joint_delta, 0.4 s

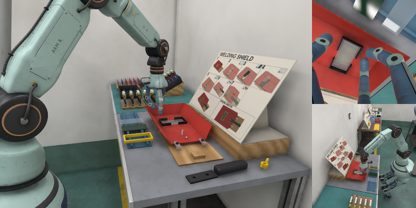R joints -18 20 95 -4 55 -54, 461 152 92, -1 -1 -100, 27 96 -1, 45, tips 0 -67 147, 10 6 147, -11 7 147. Torso joints 180. Base. Camera 29 -589 390, 48 82 -32, 87 -50 1

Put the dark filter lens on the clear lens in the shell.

R440418669482417572499t500500500i500500500m500500500 B500500500
